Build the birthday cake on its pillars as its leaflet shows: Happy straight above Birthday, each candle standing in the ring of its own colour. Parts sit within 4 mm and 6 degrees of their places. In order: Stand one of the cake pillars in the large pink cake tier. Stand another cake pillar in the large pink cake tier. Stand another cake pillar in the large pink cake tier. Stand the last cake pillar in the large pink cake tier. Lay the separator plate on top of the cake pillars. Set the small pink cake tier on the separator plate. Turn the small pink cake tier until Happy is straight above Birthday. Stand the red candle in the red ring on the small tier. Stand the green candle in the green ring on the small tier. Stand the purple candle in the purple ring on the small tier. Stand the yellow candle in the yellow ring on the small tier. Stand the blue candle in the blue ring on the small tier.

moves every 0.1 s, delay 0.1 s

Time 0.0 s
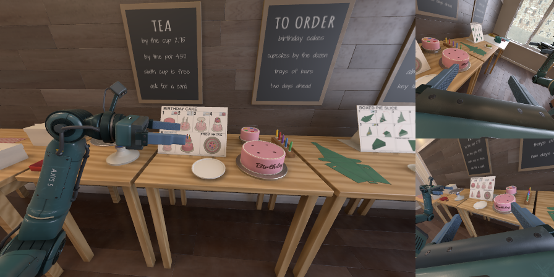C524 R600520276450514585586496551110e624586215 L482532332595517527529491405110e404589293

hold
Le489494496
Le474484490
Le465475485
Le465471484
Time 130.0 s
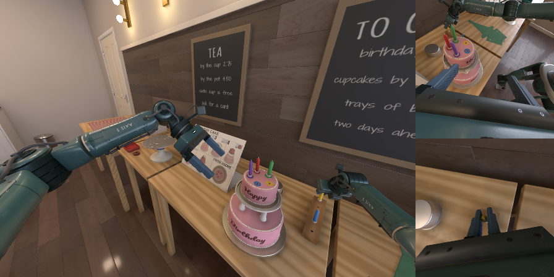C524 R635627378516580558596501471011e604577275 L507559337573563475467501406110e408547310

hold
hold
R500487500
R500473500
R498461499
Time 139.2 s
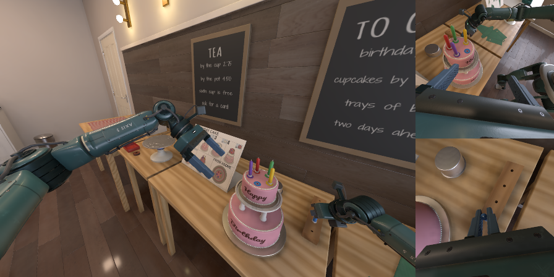C524 R609627350505580559600500491011e620587243 L507559337573563475467501406110e408547310

R499459501
R498455500
R495451500
R491448500500499500500
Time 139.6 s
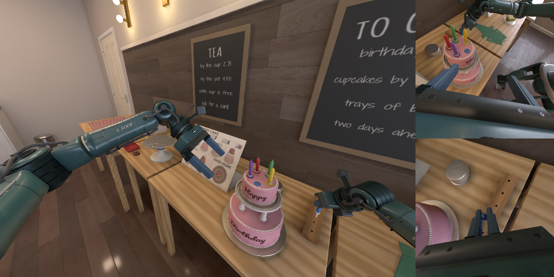C524 R608609350505580559600500491011e622580246 L507559337573563475467501406110e408547310

R488446500500498501500
R487445501500498501500
R487445501500498500500
R487445500
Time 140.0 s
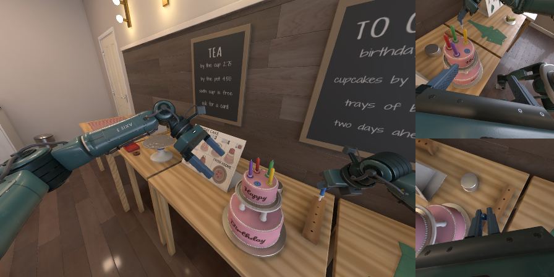C524 R604589350503580560600501494011e622575251 L507559337573563475467501406110e408547310

R487445500500498500500
R486446500
R481448500500498500500
R473452500500497500500
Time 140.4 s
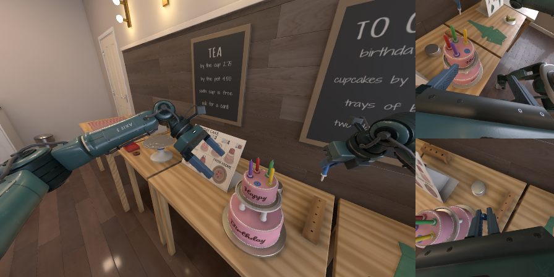C524 R597563349502580560600500496011e619563263 L507559337573563475467501406110e408547310

R462462499500495500500
R454474499500493500500e488480519
R448486498500493500500e491479514
R444494497500493500500e488485515
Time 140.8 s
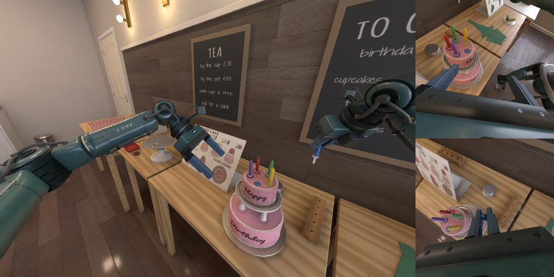C524 R583549349498580560600500503011e615557271 L507559337573563475467501406110e408547310

R442499497500492500500e482492519
R443500498500492501500e482490518
R443502498500492501500e481488518
R446506498500492500500
